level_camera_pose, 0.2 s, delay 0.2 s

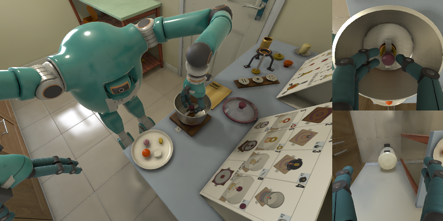R -301 369 67, 0 100 0, 72 0 69, 126, tips 0 -75 146, 12 74 147, -12 74 147. L 83 477 388, 0 100 0, 61 0 -79, 29, tips 0 24 146, 12 -22 146, -12 -23 147. Base. Camera 1422, -4 79 62, 100 5 0
R425592267500600500572500569126t500500500i500500500m500500500 L521619347500600500561500421029t500500500i500500500m500500500 B500500500

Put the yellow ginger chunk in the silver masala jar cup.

L521619347499600500600501494029m500499500
